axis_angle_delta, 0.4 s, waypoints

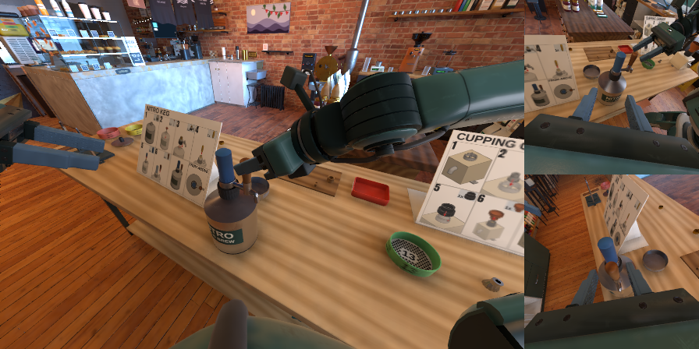R 394 -31 290, 56 58 -59, 71 -70 -2, 50. L 388 219 333, 31 -79 -52, -93 -37 0, 50. Base. Head -8 37. Camera 116 -12 471, 79 -11 -60, -14 -99 0

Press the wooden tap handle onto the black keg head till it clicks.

right position: -0.5 -3.5 3.6
left position: -0.1 0.0 0.0
base: 0.0 0.0 0.0
